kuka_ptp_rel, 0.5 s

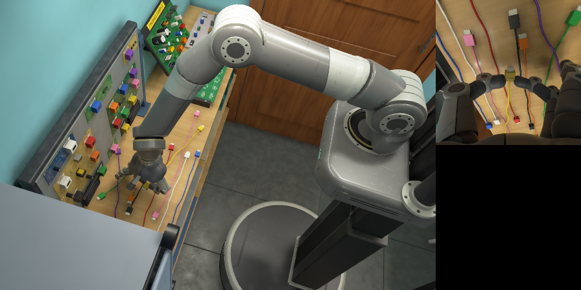R joints -8 70 9 88 -29 24 40, 617 150 844, 5 2 -100, 97 -24 4, 13, tips 0 -17 157, 30 103 173, 0 20 159, -30 98 175. Torso joints 986. Base. Camera 342 651 1946, 8 -56 -83, -95 -31 11

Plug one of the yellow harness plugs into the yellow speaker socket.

PTP_REL {A1 4.84, A2 -8.94, A3 -2.60, A4 18.92, A5 14.34, A6 -30.09, A7 16.68}
GRIP(0.5)
SET_index({index_x 0.0, index_y -5.0, index_z 2.0})
SET_ring({ring_x 0.0, ring_y -3.3, ring_z 0.9})
